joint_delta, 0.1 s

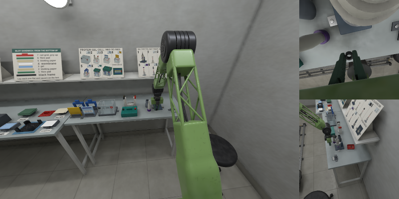R joints -2 36 106 0 38 0, 819 31 841, 0 0 -100, 4 -100 0, 19. Torso joints 503. Base. Camera 30 185 1447, 85 -9 -52, -11 -99 0

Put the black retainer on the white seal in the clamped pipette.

R500474481500546500495 B500500500
